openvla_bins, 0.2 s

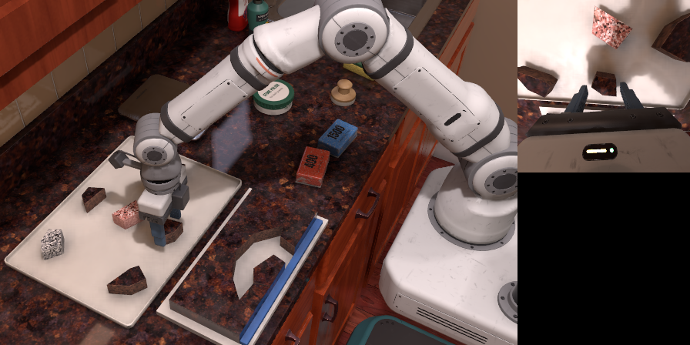R -173 102 1229, -1 70 71, 32 -68 67, 60. Camera 996, 2 -70 -71

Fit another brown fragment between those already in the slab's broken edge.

128 131 132 128 128 128 140
